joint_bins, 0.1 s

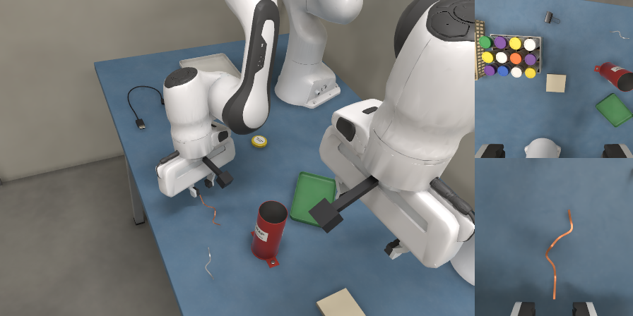R joints 18 29 10 126 25 24 80, 547 -93 904, -6 25 -97, 98 22 -1, 30. L joints 5 -17 2 130 1 67 7, 517 303 1231, 0 0 -100, 0 -100 0, 80. Camera 863 478 1658, -41 -58 -71, -86 51 8

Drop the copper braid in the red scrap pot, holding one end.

127 132 128 127 129 125 126 96 128 128 128 128 128 128 128 255
